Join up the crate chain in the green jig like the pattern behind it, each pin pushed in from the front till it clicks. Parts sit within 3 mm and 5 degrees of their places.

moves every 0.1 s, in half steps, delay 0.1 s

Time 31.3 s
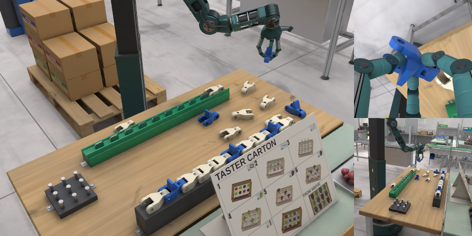C536 R599695645501600503460504409027t500479652i519511652m480511652e526649639

R496498502 B527498458
B522498467
B517499475
R498498502 B512499484
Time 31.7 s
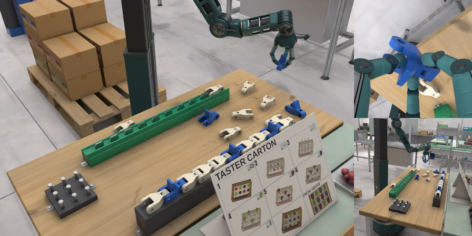C536 R609695626502600503447504415027t500479652i519511652m480511652e537649630

R498498504 B507499491
hold
R498498502
hold
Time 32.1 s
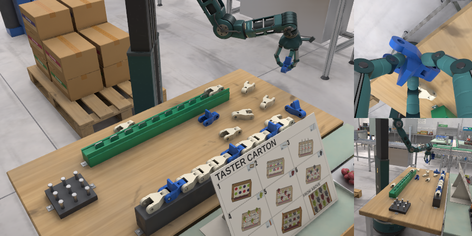C536 R612694622502600503445504417027t500479652i519511652m480511652e540649628

hold
hold
hold
hold
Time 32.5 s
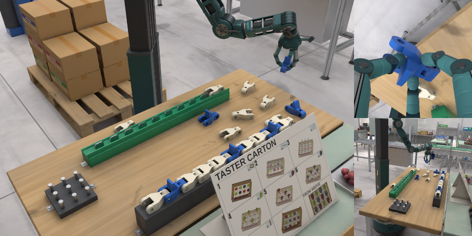C536 R612694622502600503445504417027t500479652i519511652m480511652e540649628

hold
hold
R494502498496496500500
R488506494494490500500
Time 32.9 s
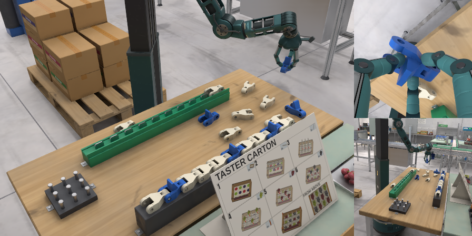C536 R612694622502600503445504417027t500479652i519511652m480511652e540649628

R480510488488482498500
R472514481484474498500
R466516481480470498500
R464516479480468500500
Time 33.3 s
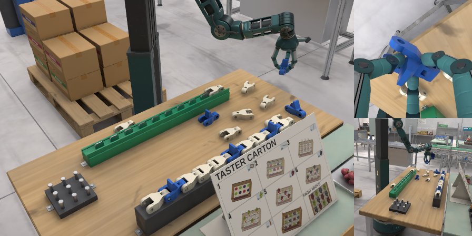C536 R608696619503600496455497411027t500479652i519511652m480511652e537651628

R462518479480468500500
R465518477478468497500
R463518477478468497500
R463516477480468500500
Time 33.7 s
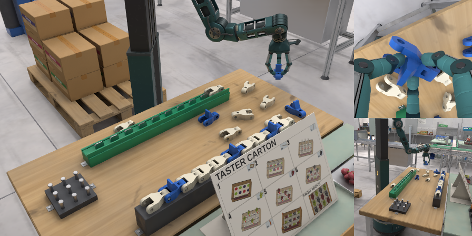C536 R601700614508598482477484404027t500479652i519511652m480511652e531654630

R463516477480468500500
R465516477478468499500
R465514475478468499500
R463512475480468500500i490493495m511493494
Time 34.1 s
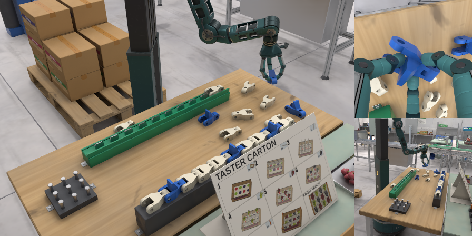C536 R593703609515594470499470405027t500479652i519511652m480511652e524657633

R463512475480468498500
R465512475480468500500i490493495m511493494
R465510473480468500500i490493495m510493495
R463508471480466500500
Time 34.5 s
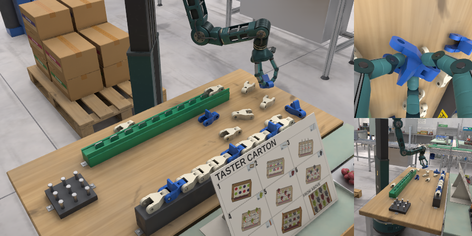C536 R586706604524589461520456412027t500479652i519511652m480511652e516660635

R463506471482466502500
R465504469482466504500
R465502467482466504500
R465500467482466506500
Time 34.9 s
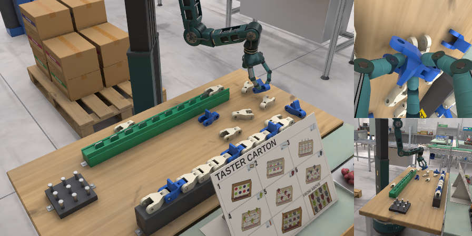C536 R578707597533584457541446427027t500479652i519511652m480511652e508661638

R465498467484466508500i490493495m510493495
R465498465486466510500i490493495m510493495
R463496465486466510500i490493495m510493495
R463496465486466510500i490493495m510493495
